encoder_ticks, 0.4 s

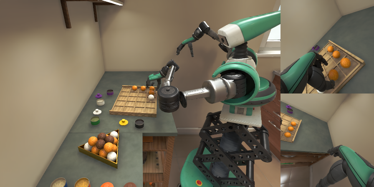R joints 121 70 -73 129 -93 95 -122, 421 -209 250, 0 0 -100, 100 0 0, 96, tips 15 -12 123, 21 106 124, 4 106 125, -13 107 122, -28 104 102. L joints 86 44 -76 121 38 -95 83, 525 112 71, 14 3 -99, -96 -23 -14, 33, tips 15 -13 124, 15 -80 125, 7 -44 74, -10 -40 66, -21 -39 60. Torso joints 205. Camera 70 963 544, 48 -74 -47, -84 -54 -1
3429,2843,1216,3513,994,3130,659,96,15,-12,123,21,106,124,4,106,125,-13,107,122,-28,104,102,3024,2549,1188,3428,2483,963,2992,33,15,-13,124,15,-80,125,7,-44,74,-10,-40,66,-21,-39,60,205

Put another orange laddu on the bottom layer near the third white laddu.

3429,2843,1216,3513,994,3130,659,96,15,-12,123,21,106,124,4,106,125,-13,107,122,-28,104,102,2992,2552,1168,3426,2445,987,3006,25,15,-19,124,15,-74,125,7,-44,74,-10,-40,65,-21,-39,59,205
